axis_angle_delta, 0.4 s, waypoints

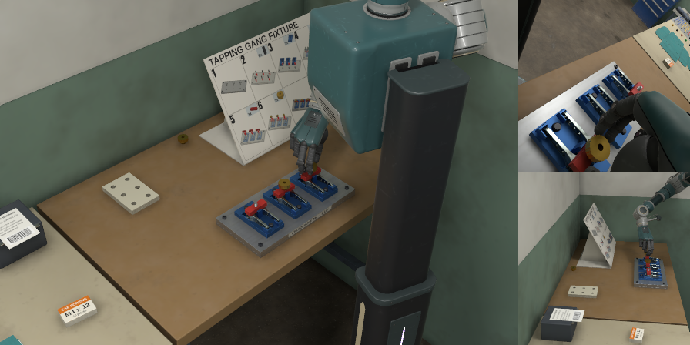R 341 -30 83, -2 5 -100, -61 79 5, 36, tips 15 21 124, 24 72 125, 7 72 125, -10 40 66, -22 39 60. Base. Camera -883 627 1159, 72 -30 -62, -39 -92 0

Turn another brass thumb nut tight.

position: 0.1 0.3 -0.1; rotation: -0.01 -0.01 1.00 54.7; gripper: 3.5; thumb: 0.0 0.1 0.0; index: 0.0 -0.1 0.0; middle: 0.0 0.0 0.0; ring: 0.0 0.0 0.0; little: 0.0 0.0 0.0
base: 0.0 0.0 0.0
